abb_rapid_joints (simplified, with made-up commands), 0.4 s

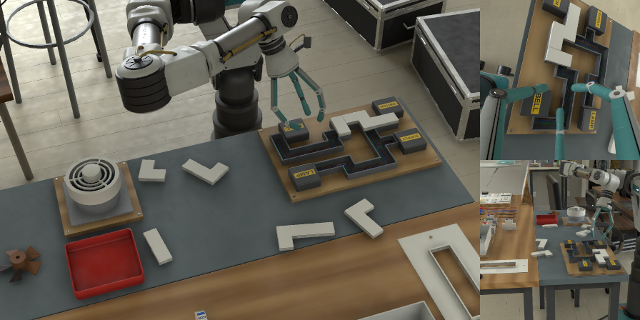R joints 105 18 -86 137 -103 80 -45, 308 99 86, 28 33 -90, 94 -28 19, 51, tips 0 -32 200, 27 16 200, -28 16 200. Torso joints 277. Camera 1679 -414 1372, -69 17 -70, 27 96 -3
MoveAbsJ [105.1,18.2,-85.5,136.8,-102.8,79.9,-44.6], v10, fine, tool0;
g_MoveTo 50.7;
Set_thumb [0.0,-32.1,200.0];
Set_index [26.9,15.6,199.6];
Set_middle [-27.8,16.0,199.8];
Set_torso [277.2];

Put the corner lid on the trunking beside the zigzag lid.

MoveAbsJ [106.4,34.3,-86.8,136.6,-85.0,87.3,-47.4], v300, fine, tool0;
g_MoveTo 50.1;
Set_thumb [0.0,-31.8,199.9];
Set_index [27.0,15.6,199.6];
Set_middle [-28.0,16.0,199.6];
Set_torso [276.3];
